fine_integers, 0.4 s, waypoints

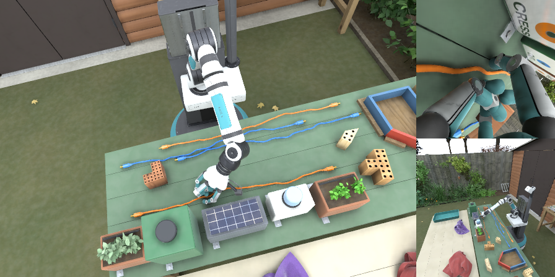R 678 -80 10, 32 -61 -72, -24 -79 56, 37, tips 0 30 96, 21 -7 148, 16 22 108, -13 18 148, 16 4 113. Base. Camera 986 -9 1028, -48 -1 -88, 16 98 -10
67783,-7969,1042,24339,-1681,5198,3689,0,2981,9581,2063,-658,14780,1600,2180,10847,-1332,1811,14826,1582,429,11305,0,0,0

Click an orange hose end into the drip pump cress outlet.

67782,-7975,1022,24339,-1685,5200,1654,0,2762,10048,509,-199,14505,1636,2238,10873,-554,697,14742,1863,597,10700,0,0,0
